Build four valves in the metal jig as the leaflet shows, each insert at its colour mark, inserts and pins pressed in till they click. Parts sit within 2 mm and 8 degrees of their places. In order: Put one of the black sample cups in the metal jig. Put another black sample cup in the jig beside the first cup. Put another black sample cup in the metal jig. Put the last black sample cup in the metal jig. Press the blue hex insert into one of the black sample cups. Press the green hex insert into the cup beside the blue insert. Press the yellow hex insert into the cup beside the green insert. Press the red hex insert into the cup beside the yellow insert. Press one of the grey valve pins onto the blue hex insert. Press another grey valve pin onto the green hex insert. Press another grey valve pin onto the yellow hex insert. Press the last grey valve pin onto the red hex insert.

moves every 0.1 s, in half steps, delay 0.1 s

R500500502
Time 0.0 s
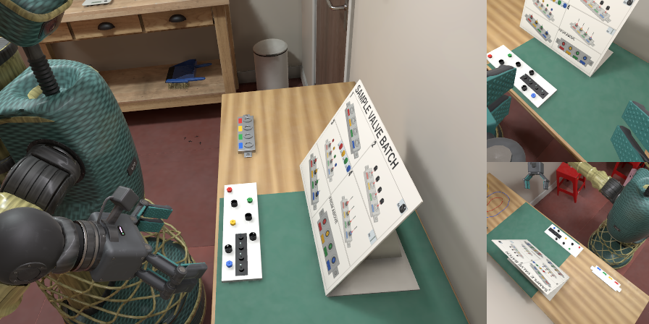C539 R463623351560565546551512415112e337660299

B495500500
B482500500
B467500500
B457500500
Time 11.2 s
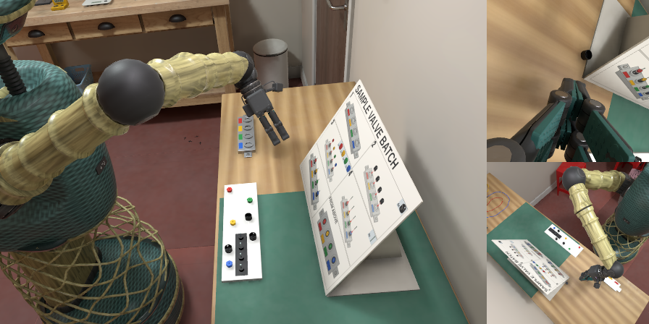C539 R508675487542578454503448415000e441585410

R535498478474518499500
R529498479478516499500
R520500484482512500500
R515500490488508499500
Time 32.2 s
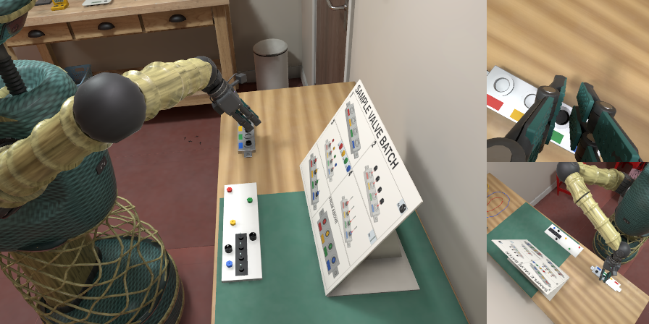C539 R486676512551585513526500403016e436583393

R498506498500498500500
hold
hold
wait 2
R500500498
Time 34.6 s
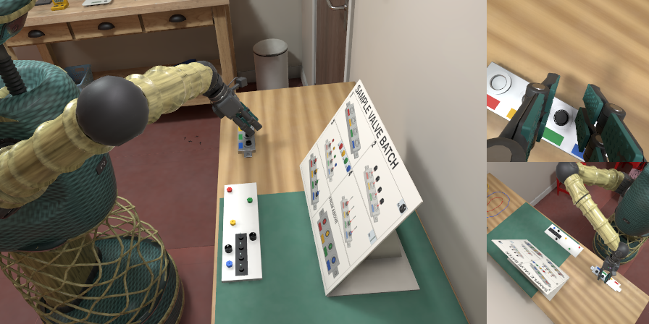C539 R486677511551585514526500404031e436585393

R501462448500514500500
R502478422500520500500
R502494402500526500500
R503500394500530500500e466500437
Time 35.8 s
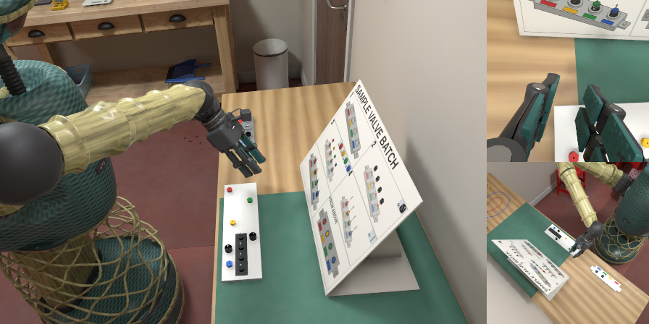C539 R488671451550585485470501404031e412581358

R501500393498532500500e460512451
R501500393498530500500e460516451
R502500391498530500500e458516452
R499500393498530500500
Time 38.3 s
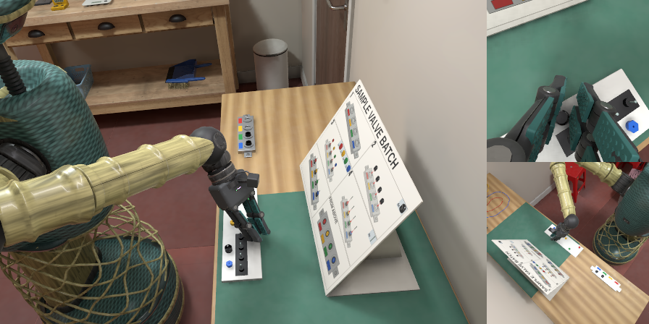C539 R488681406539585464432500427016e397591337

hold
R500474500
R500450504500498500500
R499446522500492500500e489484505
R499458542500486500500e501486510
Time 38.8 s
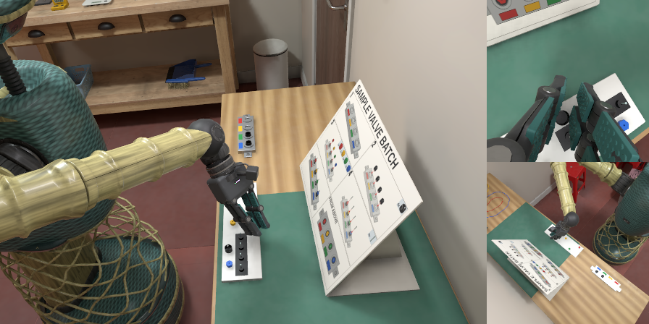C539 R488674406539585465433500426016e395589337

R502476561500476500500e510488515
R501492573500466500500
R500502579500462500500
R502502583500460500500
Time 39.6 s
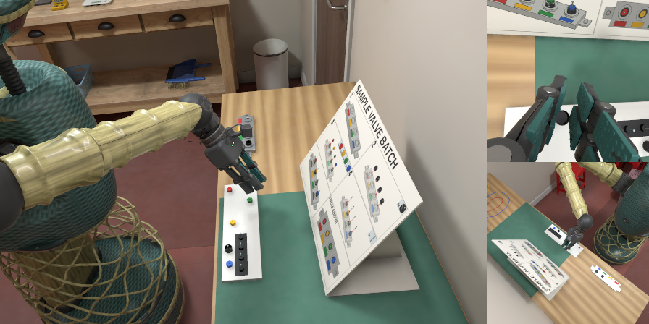C539 R488670438551585487476499403016e402585345

R499500587502460498500e530510518
R499500589502460498500
R499502589500460500500
R499502589500460500500
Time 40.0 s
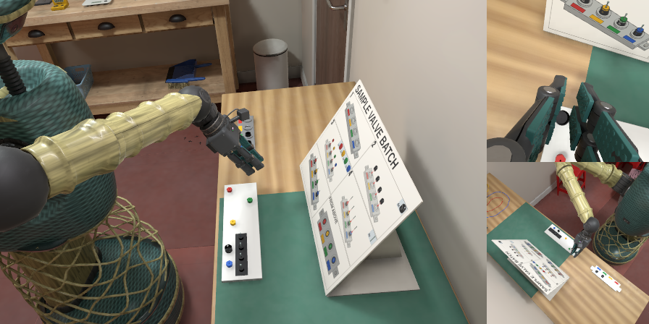C539 R488670457553585502505499400016e408585350

R497502586502460500500
R497500586502460500500
R497500586502460500500
R497502588502460500500e539518529
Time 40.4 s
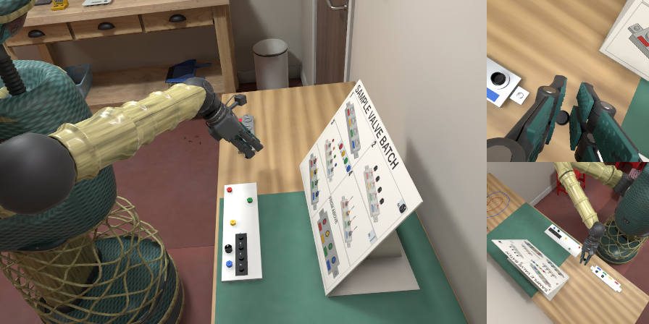C539 R487670476550585517534499406016e416586358

R497502586502460500500e541522529
R497502586502460500500e540520533
R497502586500460500500e542520537
R495500586500460500500e542524537
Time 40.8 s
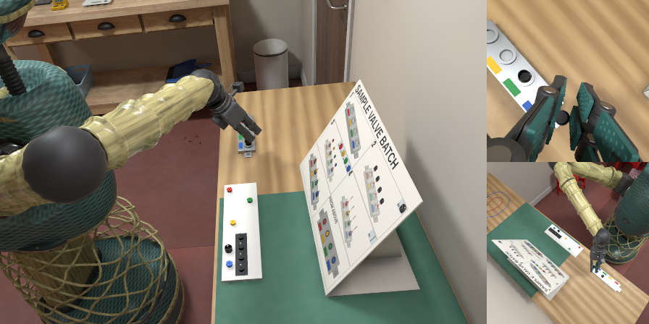C539 R486671494542585531560500420016e424589365

R495500586502462500500
R495500586502460500500
R496502578502460498500
R497504570502462500500
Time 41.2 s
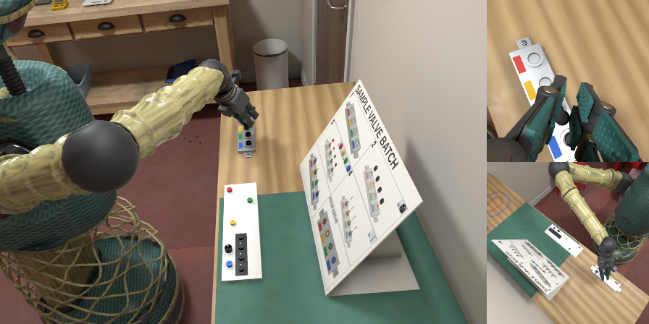C539 R485671513531585542580500441016e433594375

R497512558502472500500
R499524544502484500500
R499532528500492500500
R499532510
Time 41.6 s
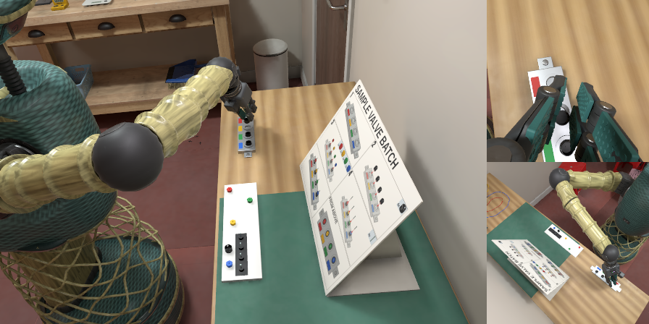C539 R484674524523585547590500456016e441601382

R498520502
hold
R500500500
hold
R500502500
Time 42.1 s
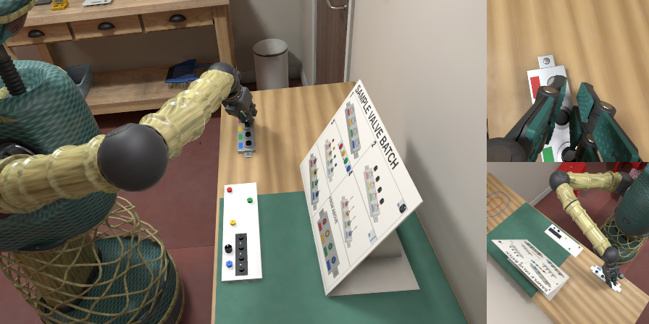C539 R484678525523585547590500457016e443602384

R500506500
R500510500
R500514500
R500512500
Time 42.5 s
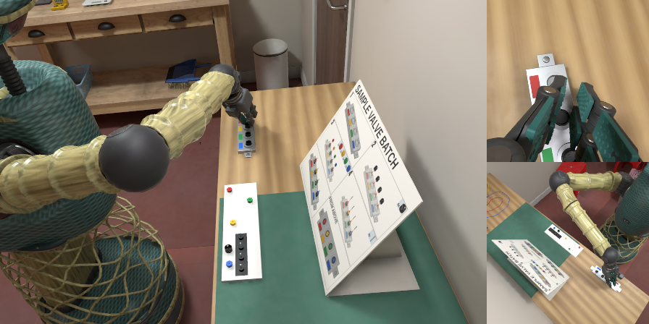C539 R484680525523585547590500457016e443603384

R500506500
hold
R500506500500500500500
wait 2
R500504500
R500504500500500500515
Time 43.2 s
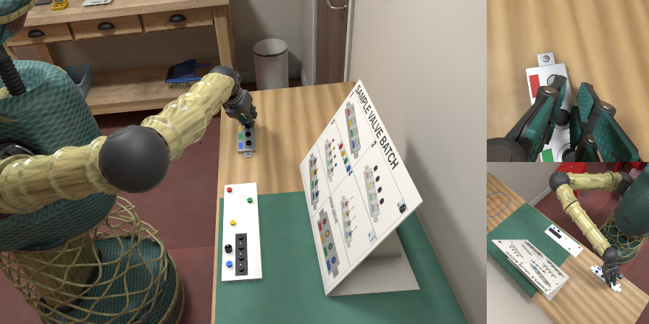C539 R484680525523585548590500457016e443603384

hold
R500500500
hold
R500494500
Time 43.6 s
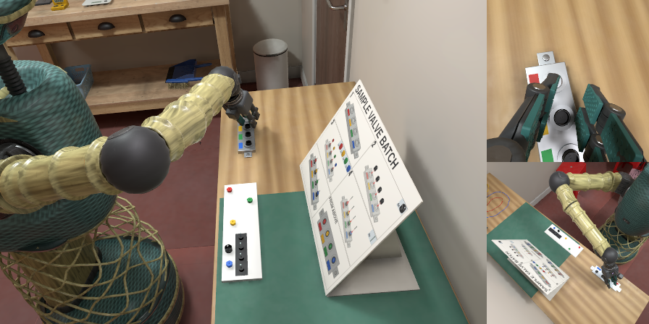C539 R484681525523585548590500457031e443603384

R500476500
R498456498
R498452482500506498500
R497462461500516498500
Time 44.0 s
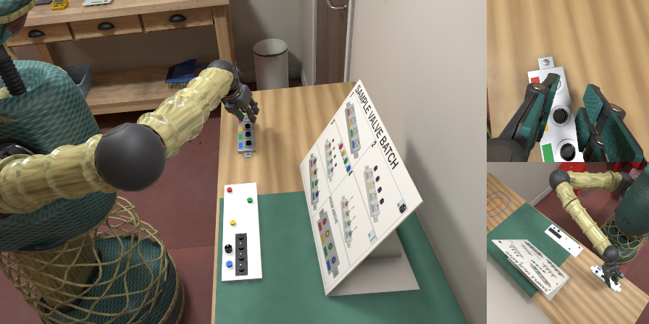C539 R484674524523585548590500456031e442601383

R494478433500526498500
R493492412500532498500e451470441
R494498403500536496500e446474435
R494500403500538496500
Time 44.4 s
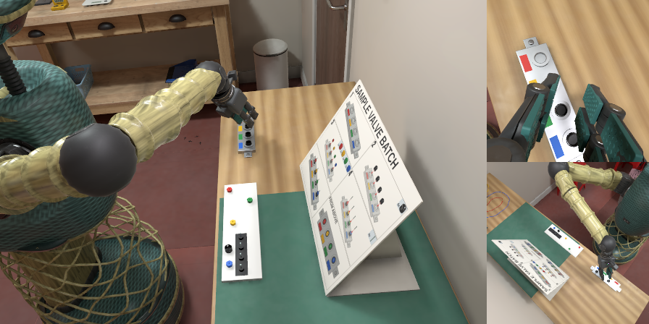C539 R483670508534584542579498439031e433594373

R492500404500538496500
R492500404500536496500
R492500402500536496500
R492500402500538498500
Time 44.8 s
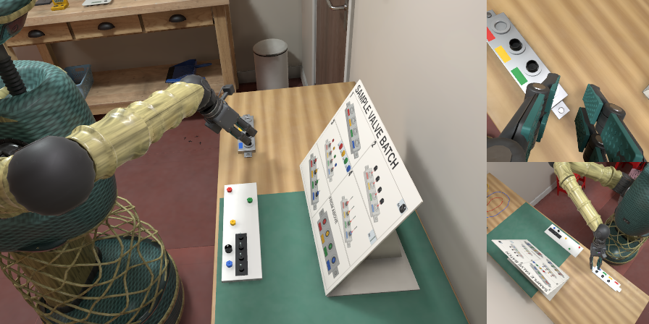C539 R482670487547582532559497420031e421590360

R490500402500538498500e450500447
R492500402500538496500e452504450
R492502402499538496500e453504454
R490502402498538498500
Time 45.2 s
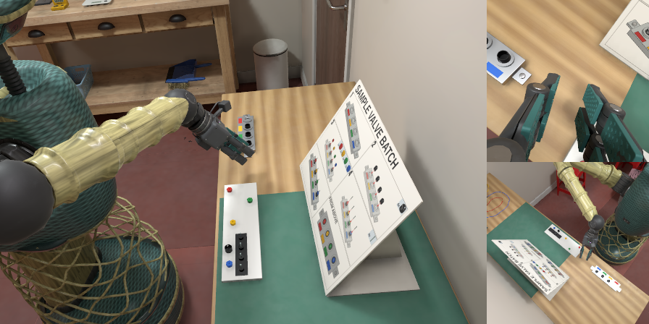C539 R480670466557580519535497406031e409589348

R490500404500538498500
R490500402500538496500
R492500402499536496500
R492500404498538498500
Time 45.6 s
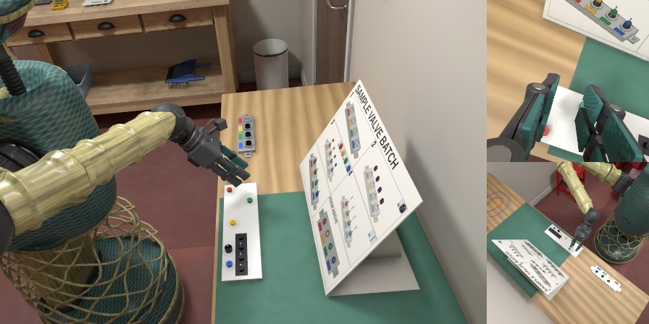C539 R478671444562579503508498400031e398591338

R490500404500538498500
R490500404500538496500e454520462
R488500400499538496500e456524464
R490500402498538498500
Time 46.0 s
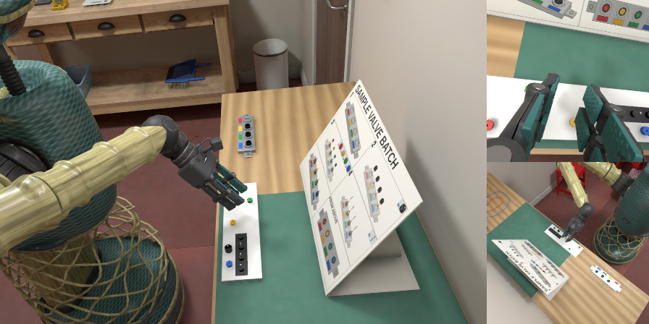C539 R476670424562577487480499402031e387595329

R490500406500538498500
R491502412500536498500
R493508431498528498500
R496516451498520498500
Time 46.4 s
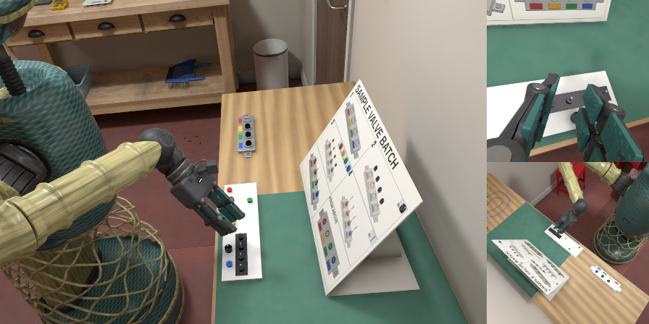C539 R473671404558576472456500410031e378600322

R497524473498512500500
R500526488
R500518498
hold
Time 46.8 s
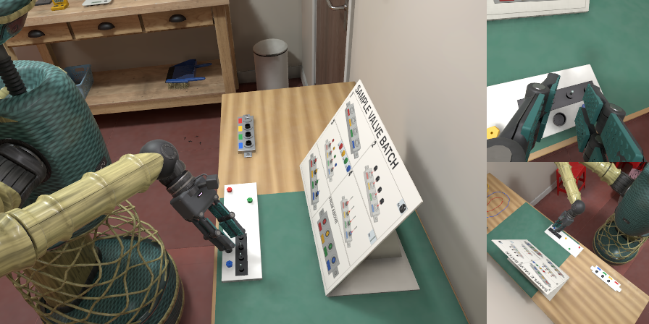C539 R473676399557576467449500414031e376602320

hold
hold
hold
R500512502500500500492
R500524502
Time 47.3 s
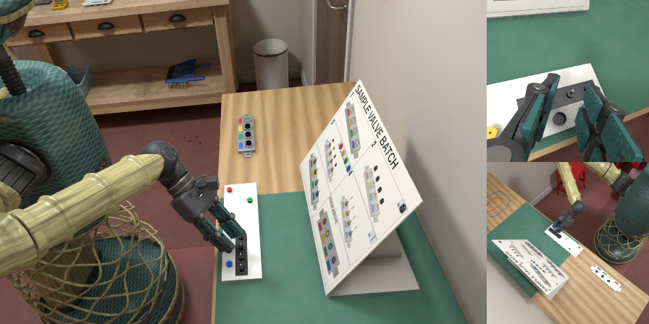C539 R473676399557575467449500414031e377603320

R500524500
R500512500
R500504502
hold
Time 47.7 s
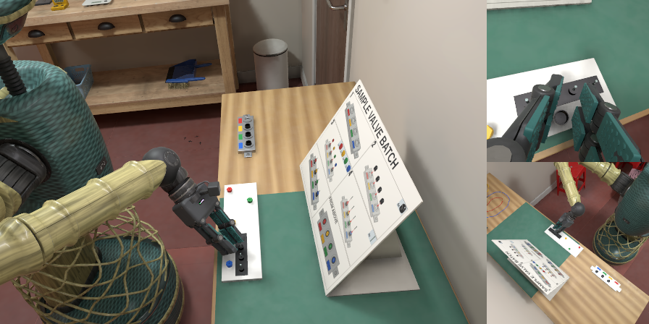C539 R473680399557575467449500414023e378604320

hold
R500498500500500500477
hold
R500500502
hold
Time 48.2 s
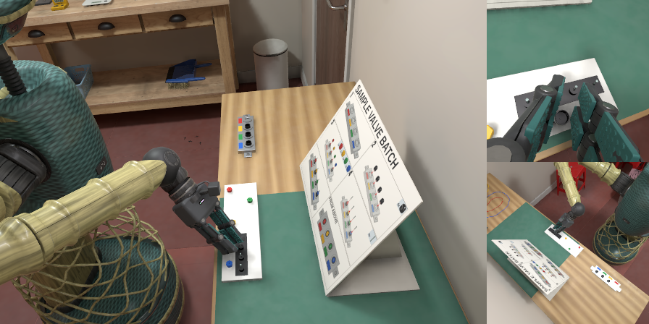C539 R473680399557575467449500414017e378604320

hold
hold
R500478500
R500456504500498500500
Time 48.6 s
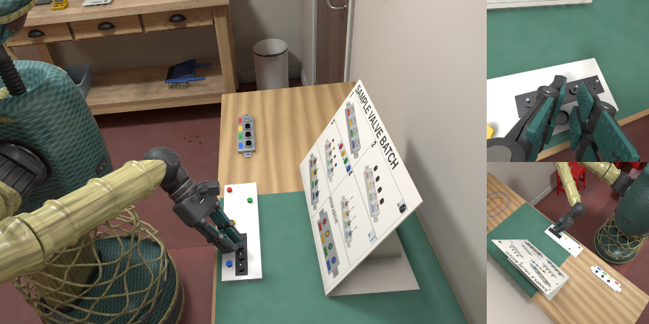C539 R473680399557576467449500414016e378604320

R501446522500494500500
R504452545500490500500e512474518
R509472572500482500500e533474526
R509492592500474500500e548474534
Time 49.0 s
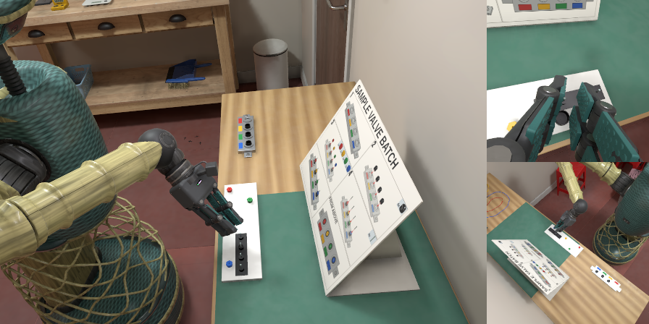C539 R474670405558575470454500411016e378599322

R509500604500470500500e555472541
R511502608500470500500e557476543
R511502608500468500500
R511500608502468500500
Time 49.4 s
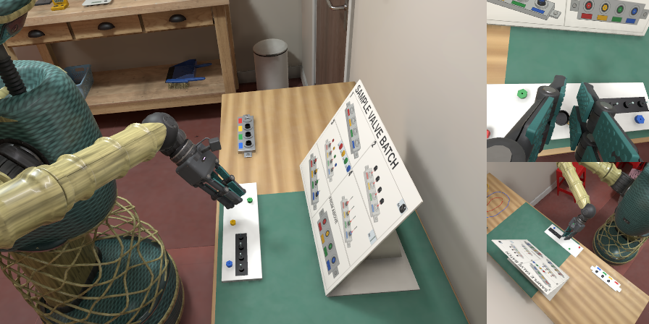C539 R475670428563575482474499403016e390593331

R511500608502470500500
R511500608502470498500
R511502608502468500500
R509502606502468500500
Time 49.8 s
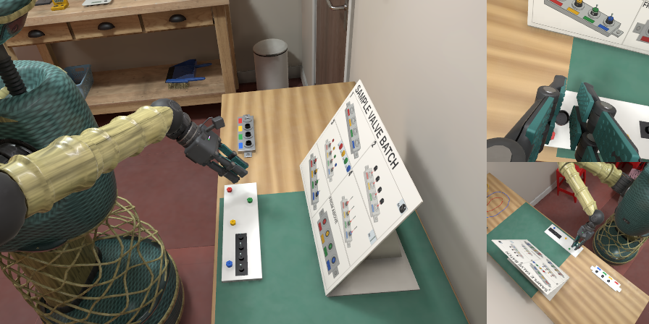C539 R478670451565576497496499400016e402588343

R509502608500468500500e556496551
R509500608500470498500
R509502608502470498500
R511500608502468500500
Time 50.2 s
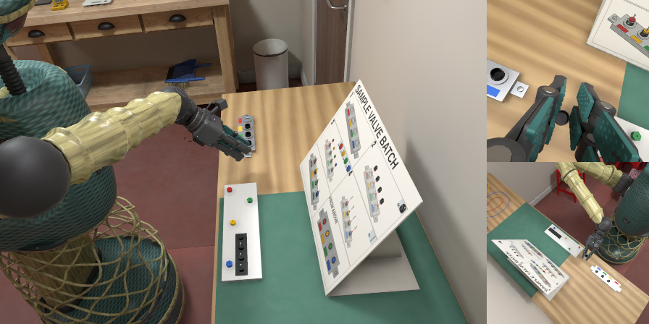C539 R479670474564576511518499402016e414586356

R511500606502468500500
R511500608502470500500
R509500608502470500500
R507500608502468498500e545512560
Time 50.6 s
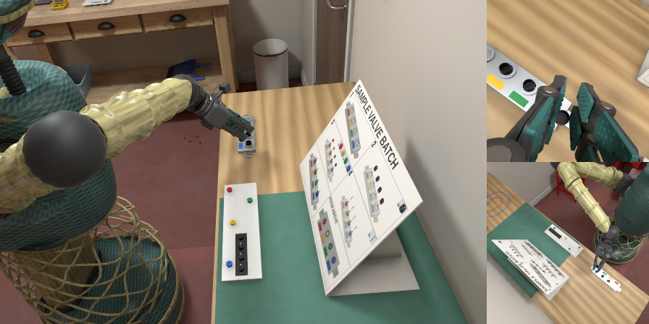C539 R481670497560576525540500408016e424585370

R509500606502468498500e545516560
R509502604500470500500e543516562
R509502602500470500500e540516564
R508502596502470498500
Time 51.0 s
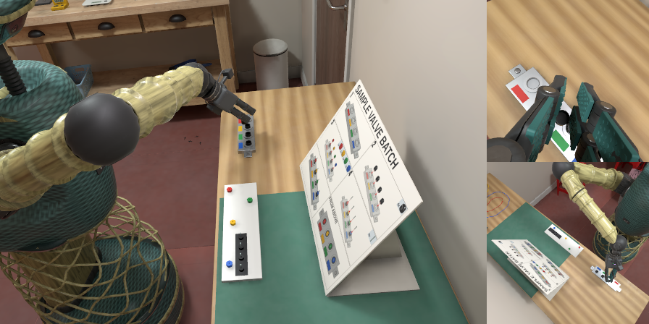C539 R483671520552576538559499420016e434587384

R507512573502478498500
R504526549502486500500
R503532527
R503530510
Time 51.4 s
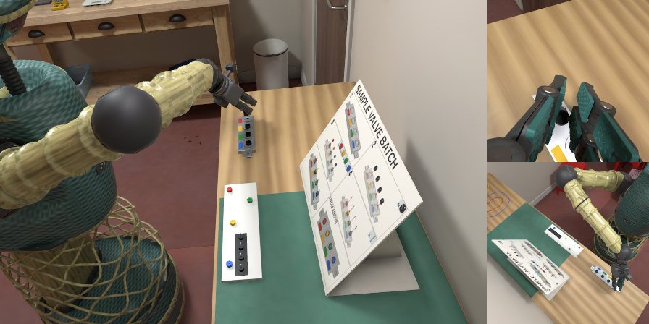C539 R484674534546576546570500429016e441590395

R500518502
hold
hold
hold
R502506500
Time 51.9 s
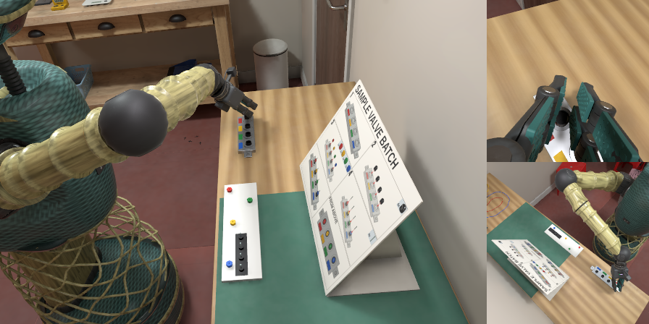C539 R484678535546576546570500429016e443593396

R502512500
R500514500
R500510500
R500506500
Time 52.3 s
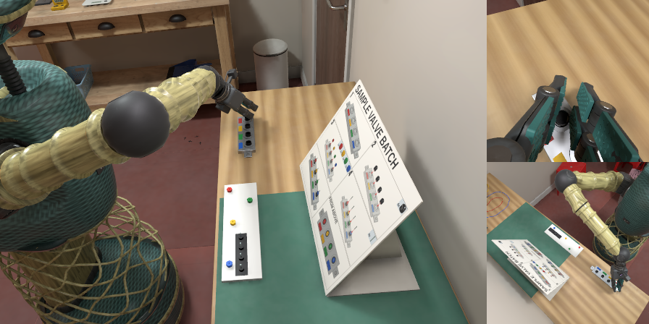C539 R484680535546576546570500429016e443594396

hold
hold
R500504500
R500504500500500500515
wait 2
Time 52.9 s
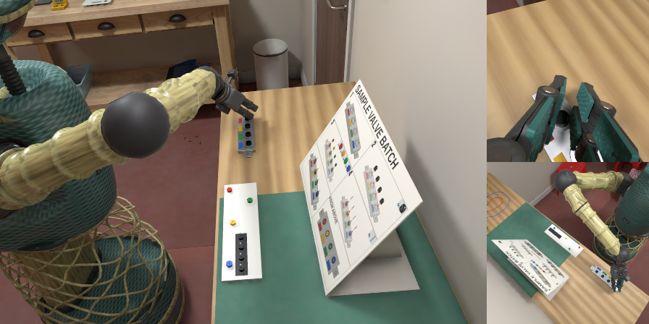C539 R484680535546575546570500429017e443594396

R500498500
R500494500
R500476500
R499456494
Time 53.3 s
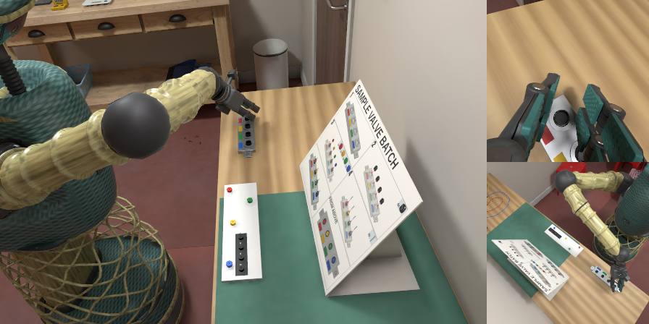C539 R484680535546575546570500429031e443594396

R496452469500506500500
R496462439500510500500
R495480413500514500500
R493492398498516502500
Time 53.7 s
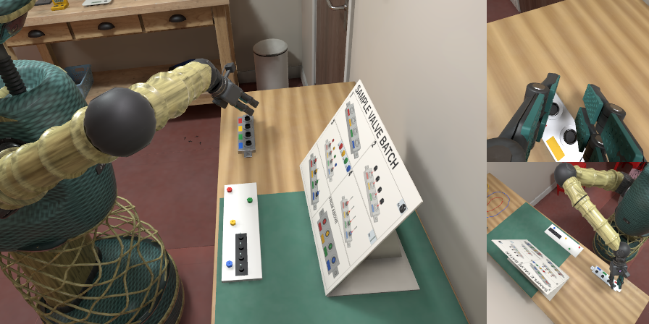C539 R484671528548575544567500426031e438589390

R491500392498518502500
R491502392500518502500
R493502392500518502500e452508417
R494502390498518502500e448510419
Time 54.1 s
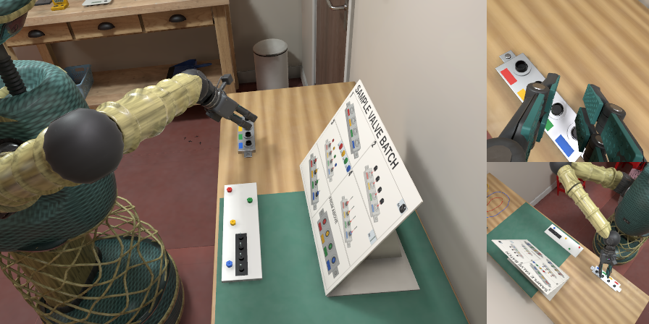C539 R482670505553576538558501418031e428588372

R494502390498518502500e443508420
R491500392498518502500e441508424
R491500392498518502500e437512426
R494502390498518502500
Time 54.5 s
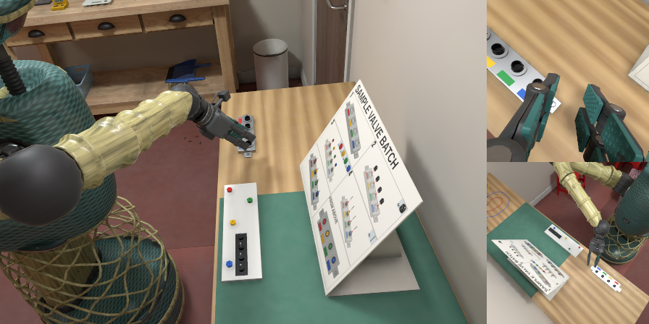C539 R481670481557576531547501411031e416590354

R494502390498520502500
R491500392498520502500
R491502392498518502500
R494500390500518502500
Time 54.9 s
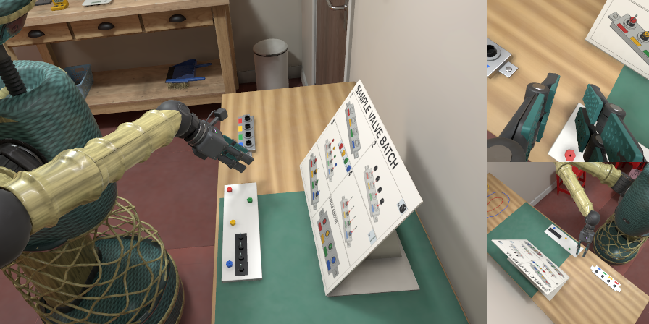C539 R479670458560577522534501406031e401594338

R492502388500518502500e425538438
R492500390498520502500e425540440
R493500392498520502500
R493500392498518502500
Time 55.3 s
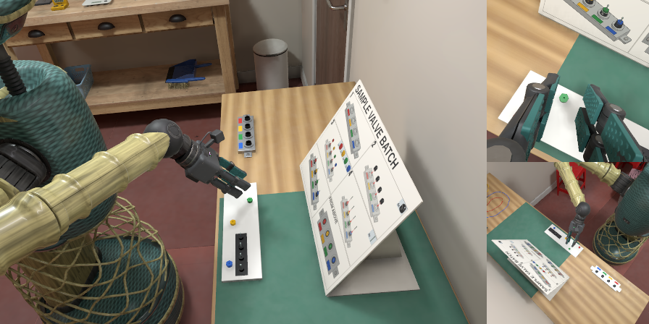C539 R478670434562578514521501402031e384602323

R492502390498518502500
R492502390498520502500
R492502390498520502500
R493500394498518502500
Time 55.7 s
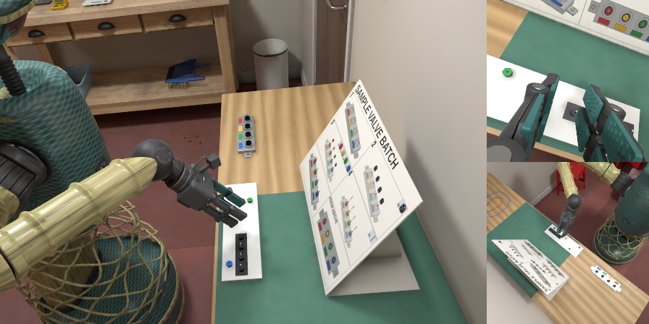C539 R476671410562578505508501400031e367611313

R493508408498516502500
R497514431498512502500
R499524460500508500500
R500528484500504500500
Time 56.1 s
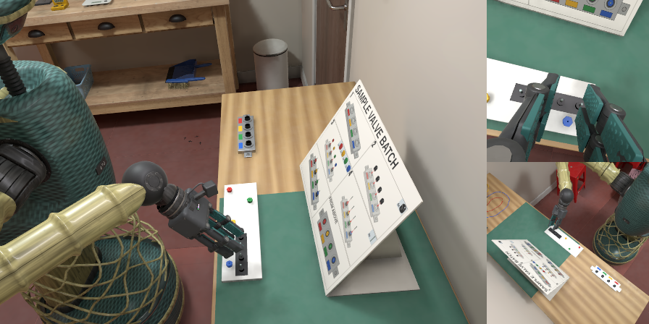C539 R475672391561579498497500400031e354620307

R500518496
R500506500
hold
hold
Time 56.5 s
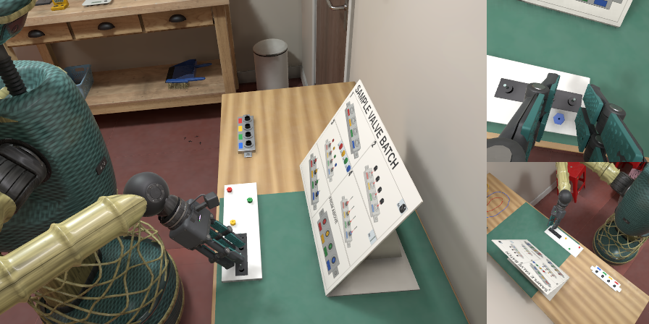C539 R475676389561579497495500400031e353623307

R500500502500506500500
R500500500500514500500
R500500500498522500500e525488507
R500500500498528500500
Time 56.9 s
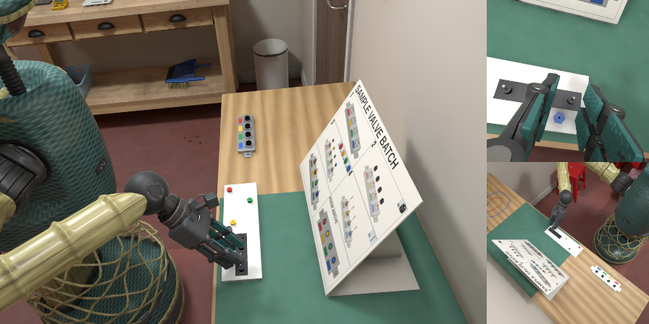C539 R474676389561579494490500400031e354621307

R500502500500532500500
R500502500500532500500
R498502500500532500500
R498502500500532500500
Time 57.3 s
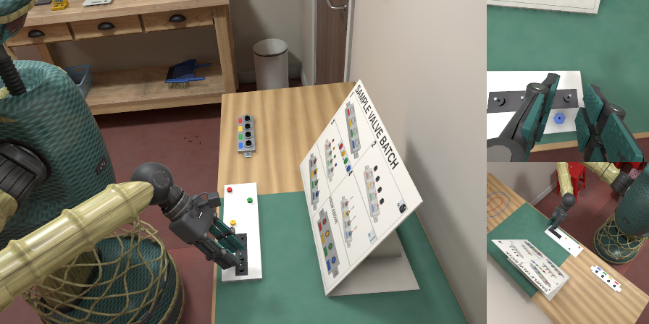C539 R474677388559579481468500405031e361617310

R500502500500528500500
R500500500498524500500
R498500500498518502500
R498500500500510502500
